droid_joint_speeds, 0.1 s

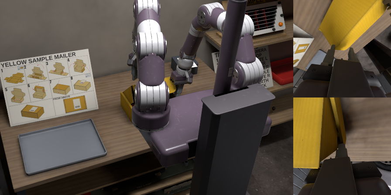R joints -3 31 52 76 25 23 -20, 432 -134 955, -1 17 -99, -1 -99 -17, 0. L joints -19 30 25 88 0 38 -43, 457 54 1077, -1 1 -100, -88 -47 0, 44. Torso joints 872. Base. Camera -860 650 2050, 72 -35 -60, -41 -91 3

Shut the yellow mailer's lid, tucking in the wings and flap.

[0.00, 0.00, 0.00, 0.00, 0.00, 0.00, 0.00, 1.00, -0.30, 0.21, -0.10, -0.26, 0.00, 0.16, -0.84, 0.29, 0.000, 0.000, 0.000, 0.00]
